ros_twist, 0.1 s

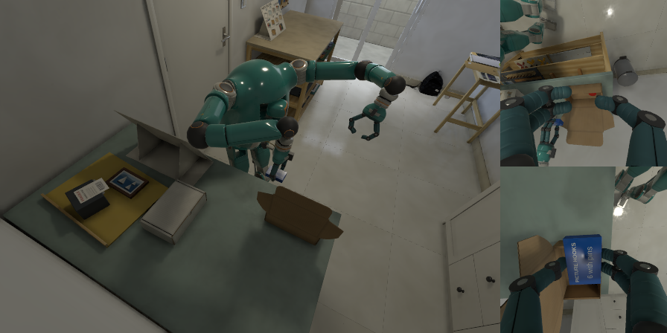R 440 -233 1069, 1 0 -100, -45 89 -1, 45, tips 0 -31 145, 12 31 146, -12 31 146. L 509 161 1138, 1 -42 -91, 98 19 -7, 30, tips 0 24 129, 12 -23 131, -12 -23 131. Base. Camera 838 -715 1794, -50 43 -75, 58 81 7

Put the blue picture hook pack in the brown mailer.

right_twist: {linear: {x: 0.185, y: 0.064, z: -0.200}, angular: {x: 0.06, y: 0.02, z: -0.03}}
right_gripper: {position: 0.030}
right_thumb: {thumb_x: 0.000, thumb_y: 0.000, thumb_z: 0.000}
right_index: {index_x: 0.000, index_y: 0.000, index_z: 0.000}
right_middle: {middle_x: 0.000, middle_y: 0.000, middle_z: 0.000}
left_twist: {linear: {x: 0.000, y: 0.000, z: 0.000}, angular: {x: 0.00, y: 0.00, z: 0.00}}
left_gripper: {position: 0.030}
left_thumb: {thumb_x: 0.000, thumb_y: 0.000, thumb_z: 0.000}
left_index: {index_x: 0.000, index_y: 0.000, index_z: 0.000}
left_middle: {middle_x: 0.000, middle_y: 0.000, middle_z: 0.000}
cmd_vel: {linear: {x: 0.000, y: 0.000}, angular: {z: 0.00}}
